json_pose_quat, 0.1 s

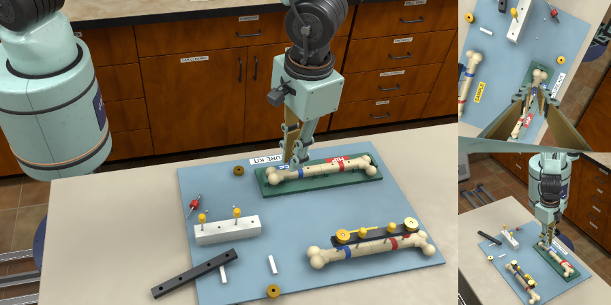R 596 -438 86, 0 0 -100, -29 96 0, 17. Base. Camera 330 -1070 775, 13 69 -71, 98 -18 1
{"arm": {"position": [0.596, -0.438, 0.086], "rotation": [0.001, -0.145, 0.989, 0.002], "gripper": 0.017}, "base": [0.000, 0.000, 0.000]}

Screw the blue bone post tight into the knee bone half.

{"arm": {"rotation": [0.001, 0.033, 0.999, 0.002], "gripper": 0.009}}
